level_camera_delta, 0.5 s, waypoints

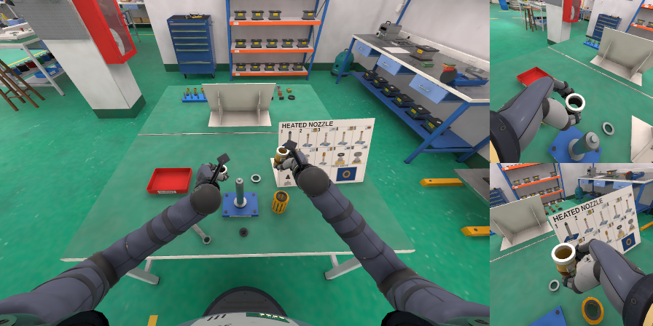R 133 474 428, -51 71 48, 68 0 73, 30, tips 15 24 124, 23 69 125, 6 69 125, -10 43 56, -22 41 51. L -87 493 393, 43 71 56, 80 0 -60, 31, tips 16 -24 124, 24 -69 125, 6 -69 125, -10 -43 56, -22 -42 51. Base. Head 0 48. Camera 685, 0 74 67, 100 0 0

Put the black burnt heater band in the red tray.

R501500500500500500485t504527492i498485496m499488495r500500500l500500500 L330583574502497501485t503472491i498514496m500514495r500500500l501501501
